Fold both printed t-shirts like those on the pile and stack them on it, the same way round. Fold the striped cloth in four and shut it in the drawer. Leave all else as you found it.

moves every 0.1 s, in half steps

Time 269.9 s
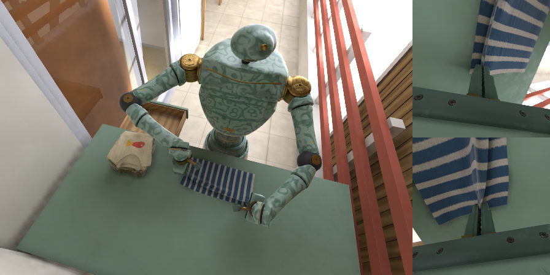C555 R492748368510599498471501404003e432676415 L566750333499587549526453584002e618691356

hold
hold
hold
R500498500500500500530 L500498500500500500522
R498496497 L500496500
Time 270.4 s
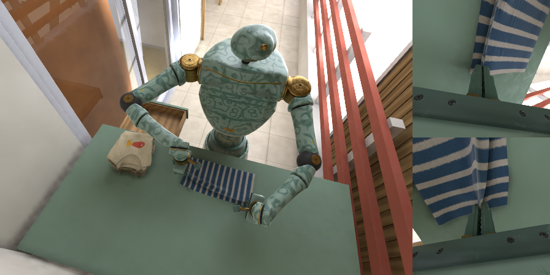C555 R492748368510599498471501404011e432676415 L566750333499587549526453584010e618690356

R497496492 L499494498
R497496488 L498492494
R496496479 L498488489
R494492473 L497484485
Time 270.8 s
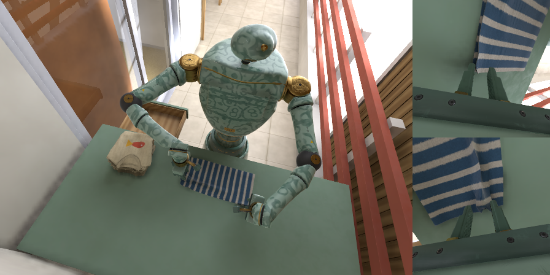C555 R491748365511599498471501404033e433676413 L565748332499587549526453584024e617689356

R492478469 L496476483
R491468472 L495468484
R495476484 L497476492
hold
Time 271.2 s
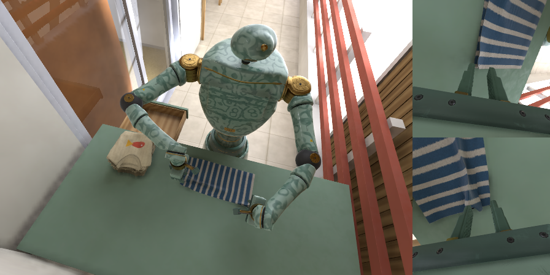C555 R490743359511599498471501404033e434673411 L564743329498587549526453584024e614685354

R500498500
L500500500
hold
hold
R507492503500508500511 L495490503497506502520
